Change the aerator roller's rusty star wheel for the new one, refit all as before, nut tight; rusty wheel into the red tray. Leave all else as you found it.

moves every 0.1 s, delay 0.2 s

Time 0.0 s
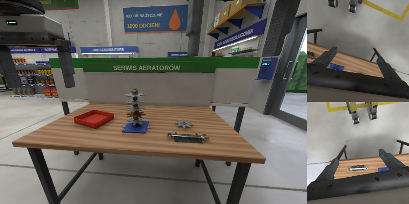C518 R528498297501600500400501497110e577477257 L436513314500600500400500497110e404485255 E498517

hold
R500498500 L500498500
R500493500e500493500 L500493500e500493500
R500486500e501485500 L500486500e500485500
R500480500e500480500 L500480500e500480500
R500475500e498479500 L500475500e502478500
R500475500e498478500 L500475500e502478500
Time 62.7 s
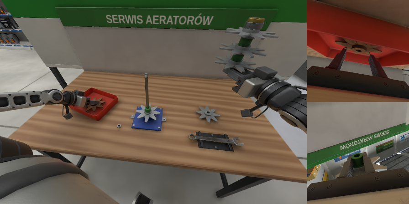C543 R564548344471501596404500471027e613562229 L410613374529570565409500541062e378538277 E527543

L521477486500503500500
L536488481500504500500
L549494476500506500500e499502494
L557496473500507499500e500507498
L559497472500507499500e501508503
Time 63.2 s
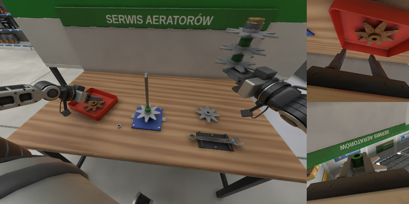C543 R564548344471501596404500471027e613562229 L425603365533570563412499547062e376537270 E527543

L559498471500507500500e503505511
L558497471500506500500e506495523
L558498471500507500500e509489533
L559498471499507500500e513490540
L559497471499507500500
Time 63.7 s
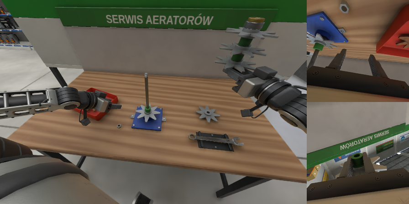C543 R564548344471500596404500471027e613562229 L456601349541570559418499558062e378536279 E527543

L559497471500507499500
L558498471500507499500
L558497472500506500500
L559497472500506500500
L559497470499507500500
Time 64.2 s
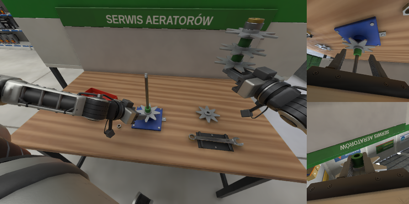C543 R564548344471501596404500471027e613562229 L488600334548570553426499567062e395535307 E527543

L559497470499507500500
L559497471500507500500e571505535
L559498473500508500500e572504525
L560498476500508500500e569504516
L558500488500507500500e558505508
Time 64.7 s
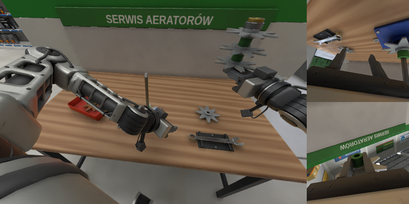C543 R564548344471501596404500471027e613562229 L520598319554570546435500576062e431538328 E527543

L554503504500506499500e546501502
L548506523500505499500e531498500
L543508539500505499500e521498499
L539510549500505499500e516499499
L537510552501504499500e520499498
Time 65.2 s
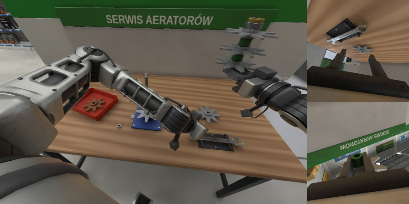C543 R564548344471501596404500471027e613562229 L549601324559570540443500582062e454538330 E527543

L533509549501503500500e522499497
L528508543501503500500e523501496
L520506533e519501496
L512504522500502499500e512500497
L506502512
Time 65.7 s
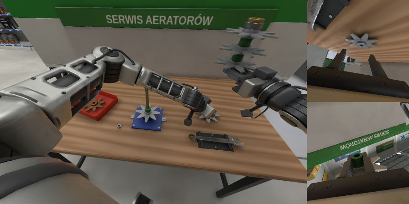C543 R564548344471501596404500471027e613562229 L566606347561570537448500585062e466539328 E527543

L501501505
hold
L499499501
hold
L502504502
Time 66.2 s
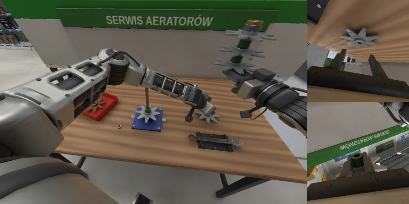C543 R564549344471500596404500471027e612563228 L567608351562570537449500586062e468540328 E527543

L504511503
L508519506
L513525509
L514523509
L511516507
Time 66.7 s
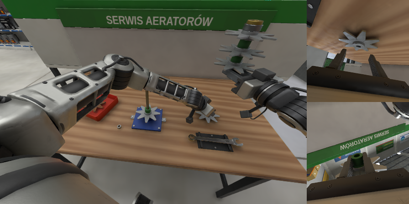C543 R564549344471501596404500471027e612563228 L571615354562570537449500586062e473545325 E527543

L507508504
hold
hold
hold
L500499500501500500473
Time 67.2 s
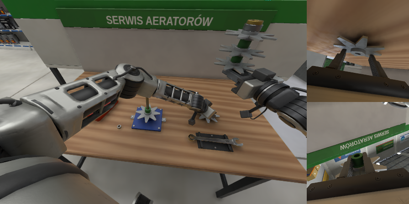C543 R564549344471500596404500471027e612563228 L575620355562570537449500586062e478548323 E527543

hold
hold
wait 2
L500496499500500500496
L499489499
L496477500e493483507
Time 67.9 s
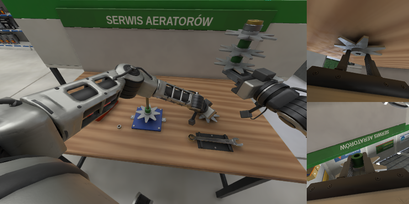C543 R564549344471500596404500471027e612563228 L575620355562569537449500586039e478548323 E527543

L491468500e486474509
L480461499e474470512
L469458498500499500500e462469513
Re501501500 L461457497500498500500e456470511
L457455497500498500500e453468507
